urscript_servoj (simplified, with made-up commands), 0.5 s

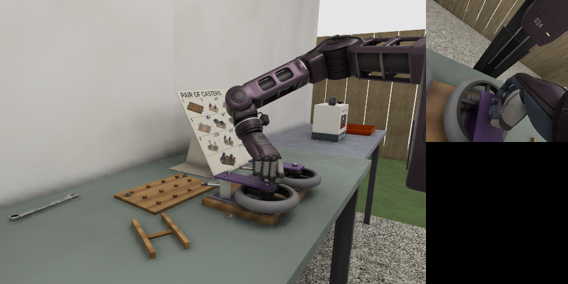R joints 98 21 -119 86 136 -81 -120, 413 -53 78, 0 0 -100, -98 18 0, 11, tips 14 23 91, 14 56 92, 5 37 62, -9 34 55, -18 33 50. Torso joints 642. Base. Camera 18 457 307, 73 -65 -21, -66 -75 1
servoj([1.7164, 0.3683, -2.0805, 1.4925, 2.3659, -1.4140, -2.0997])
rq_move(221)
set_thumb([0.014, 0.023, 0.091])
set_index([0.014, 0.056, 0.092])
set_middle([0.005, 0.037, 0.062])
set_ring([-0.009, 0.034, 0.055])
set_little([-0.018, 0.033, 0.050])
set_torso([0.642])
set_base([0.000, 0.000, 0.0000])

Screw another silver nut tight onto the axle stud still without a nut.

servoj([1.7161, 0.3714, -2.0781, 1.4960, 2.3634, -1.4136, -2.0988])
rq_move(244)
set_thumb([0.014, 0.028, 0.091])
set_index([0.015, 0.051, 0.092])
set_base([0.000, 0.000, 0.0003])
